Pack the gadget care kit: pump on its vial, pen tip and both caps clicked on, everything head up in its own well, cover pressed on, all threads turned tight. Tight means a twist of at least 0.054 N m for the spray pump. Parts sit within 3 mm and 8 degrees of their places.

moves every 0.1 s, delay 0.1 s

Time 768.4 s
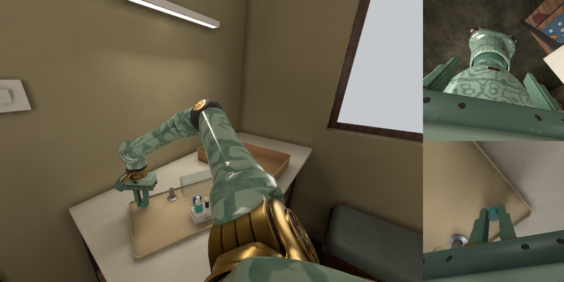C521 R435611376499600500400499503017e498524358 L452561226512599499515499599110e431502155 E419521

R535469494
R539474493
R543480492500500498500
R548482492
R554482492
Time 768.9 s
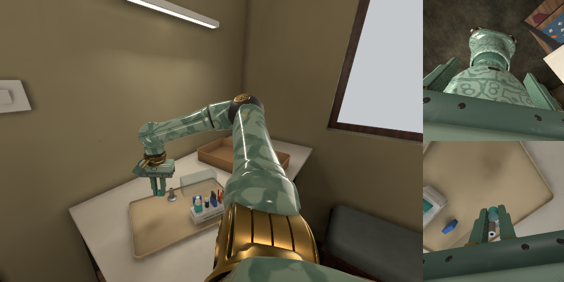C521 R454596373499600500400499503017e522520358 L452561226512599499515499599110e431502155 E419521

R556485491
R554490491
R545495493
R533499495
R520501497
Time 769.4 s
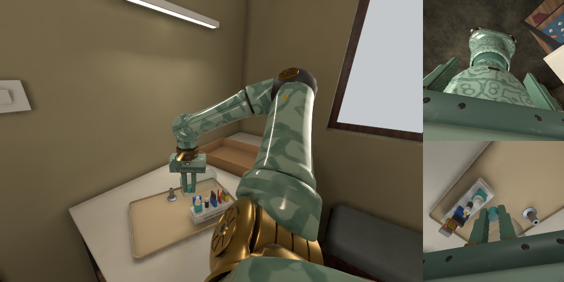C521 R481590369499600500400499503017e543506344 L452561226512599499515499599110e431502155 E419521

R509501498
hold
hold
R500499500
hold
R500501498
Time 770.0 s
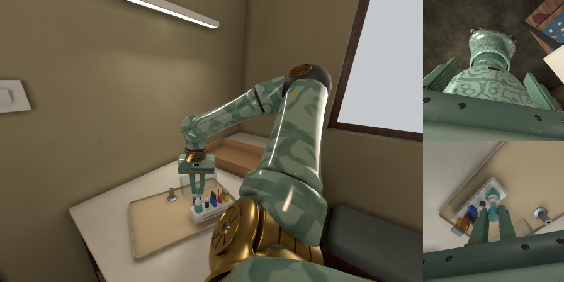C521 R486591368500600500400500503017e547505341 L452561226512599499515499599110e431502155 E419521

R500504497
R500506496
R500507497e502505503
R501507498
R501506499
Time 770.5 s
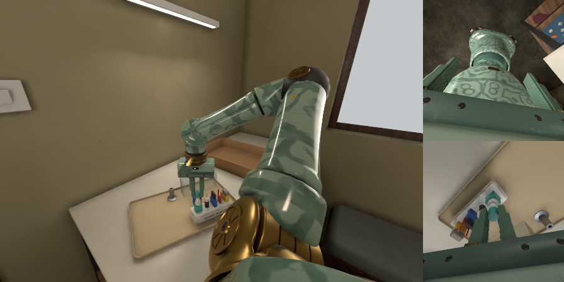C521 R486594367500600500400500503017e547506342 L452561226512599499515499599110e431502155 E419521

R500503500
R500502500
hold
hold
hold
R500501500
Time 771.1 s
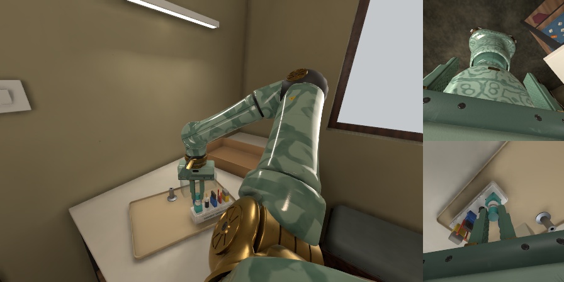C521 R486595367500600500400500503017e546507343 L452561226512599499515499599110e431502155 E419521

R500504500
R501506500
R501507499
R500506499
R500505500
